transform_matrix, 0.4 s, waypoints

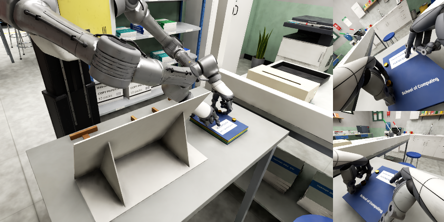R 567 207 38, -1 53 -85, 100 -3 -3, 73, tips 9 -11 132, 16 110 135, 7 47 81, -11 43 72. L 591 311 28, 3 -1 -100, -99 13 -3, 12, tips 16 -30 123, 18 -71 123, 7 -47 80, -11 -43 71. Base. Camera 832 -529 565, -46 70 -55, 82 57 4
right matrix: 0.039 0.999 -0.009 0.567 0.847 -0.028 0.531 0.207 0.530 -0.028 -0.847 0.038; gripper: 0.073; thumb: 0.009 -0.011 0.132; index: 0.016 0.110 0.135; middle: 0.007 0.047 0.081; ring: -0.011 0.043 0.072
left matrix: -0.129 -0.991 0.034 0.591 -0.992 0.128 -0.008 0.311 0.004 -0.034 -0.999 0.028; gripper: 0.012; thumb: 0.016 -0.030 0.123; index: 0.018 -0.071 0.123; middle: 0.007 -0.047 0.080; ring: -0.011 -0.043 0.071
base: 0.000 0.000 0.000

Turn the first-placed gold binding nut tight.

right matrix: 0.034 0.999 -0.015 0.564 0.849 -0.021 0.528 0.207 0.527 -0.031 -0.849 0.026; gripper: 0.058; thumb: 0.009 -0.006 0.134; index: 0.014 0.097 0.137; middle: 0.006 0.047 0.081; ring: -0.010 0.043 0.071
left matrix: -0.168 -0.985 0.032 0.593 -0.986 0.168 -0.011 0.311 0.006 -0.034 -0.999 0.027; gripper: 0.004; thumb: 0.018 -0.038 0.123; index: 0.018 -0.067 0.124
